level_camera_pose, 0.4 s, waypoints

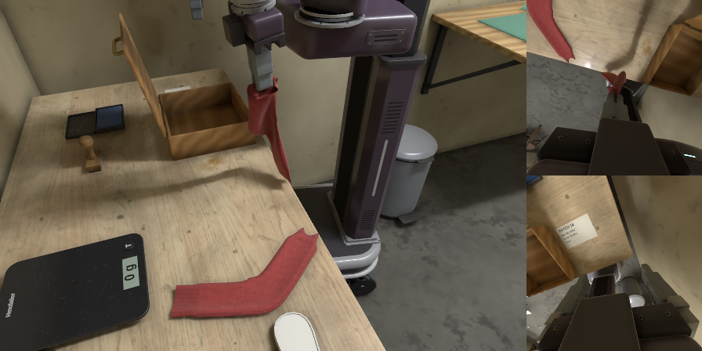R -189 312 1070, 0 100 0, -11 0 99, 94. L -7 280 567, 8 99 11, -42 -7 90, 4. Base. Camera 519, -1 66 75, 100 2 0
R453578518500600500489500599094 L498570392508599511458493590004 B500500500

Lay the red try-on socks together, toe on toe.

L514563371502600506417498555000
